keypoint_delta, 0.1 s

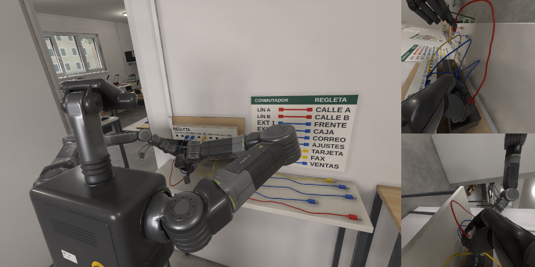R -104 494 823, 25 77 59, -92 0 39, 2, tips 15 35 124, 16 59 126, 7 45 62, -10 43 56, -22 42 51. L -189 520 1040, 29 74 60, -88 -4 47, 2, tips 16 -35 124, 16 -59 125, 6 -45 63, -10 -43 56, -22 -42 51. Base. Camera 1456, -4 36 93, 99 10 0

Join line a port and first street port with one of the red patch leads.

R500500499495500503504500499t501508498i502491497m500500500r499499500l501500500 L502501504507498499499498503t501485495i502515495m500500500r500500500l501501500
